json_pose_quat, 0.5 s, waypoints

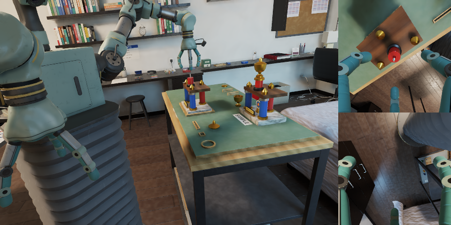R 354 -147 233, 0 0 -100, 0 100 0, 142, tips 0 -82 147, 71 41 147, -71 41 147. L 88 707 280, 0 1 -100, 64 -77 -1, 95, tips 0 60 147, 46 -27 147, -46 -26 147. Base. Camera 749 -233 463, -63 69 -37, 76 64 -10
{"right": {"position": [0.354, -0.147, 0.233], "rotation": [0.001, -0.001, -1.000, 0.000], "gripper": 0.142, "thumb": [0.000, -0.082, 0.147], "index": [0.071, 0.041, 0.147], "middle": [-0.071, 0.041, 0.147]}, "left": {"position": [0.088, 0.707, 0.280], "rotation": [0.003, -0.941, -0.338, -0.001], "gripper": 0.095, "thumb": [0.000, 0.060, 0.147], "index": [0.046, -0.027, 0.147], "middle": [-0.046, -0.026, 0.147]}, "base": [0.000, 0.000, 0.000]}

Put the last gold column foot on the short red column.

{"left": {"position": [0.088, 0.708, 0.280], "gripper": 0.075, "thumb": [0.000, 0.049, 0.147], "index": [0.037, -0.021, 0.146], "middle": [-0.038, -0.021, 0.146]}}
